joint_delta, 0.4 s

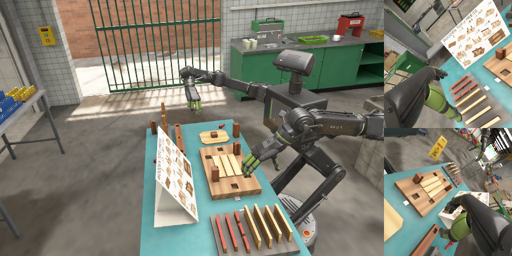R joints 102 57 -77 84 123 -89 -60, 478 -264 263, 13 -1 -99, -3 100 -1, 46, tips 15 16 124, 24 78 125, 6 77 126, -10 40 66, -22 39 60. L joints -19 118 34 91 119 -64 -4, 481 381 314, 0 0 -100, -94 34 0, 96, tips 15 12 123, 21 -106 124, 4 -106 125, -13 -107 122, -28 -104 102. Torso joints 344. Base. Camera 938 972 903, -29 -82 -49, -93 36 -6

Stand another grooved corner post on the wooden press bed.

R547530464442379590599501t500500501i500501500l500500500 L500502502496503497499500 T497 B500500500
